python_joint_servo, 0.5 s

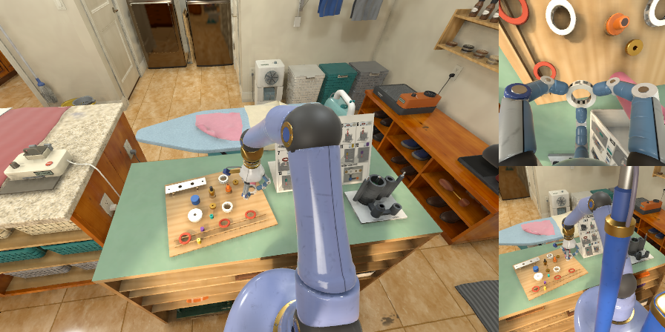R joints 2 37 12 99 -11 45 47, 537 62 73, 0 0 -100, 85 -52 0, 39, tips 0 -30 133, 23 12 132, -23 12 132. Torso joints 575. Base. Camera 20 141 750, 69 -9 -72, -13 -99 0
arm.servo_j([0.030, 0.653, 0.215, 1.732, -0.190, 0.777, 0.824])
arm.gripper.move(0.039)
arm.move_thumb(0.000, -0.030, 0.133)
arm.move_index(0.023, 0.012, 0.132)
arm.move_middle(-0.023, 0.012, 0.132)
torso.move(0.575)
base.move(0.000, 0.000, 0.000)

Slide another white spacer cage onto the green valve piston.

arm.servo_j([0.162, 0.458, 0.231, 1.731, -0.126, 0.973, 0.665])
arm.gripper.move(0.024)
arm.move_thumb(0.000, -0.029, 0.133)
arm.move_index(0.020, 0.012, 0.130)
arm.move_middle(-0.019, 0.012, 0.131)
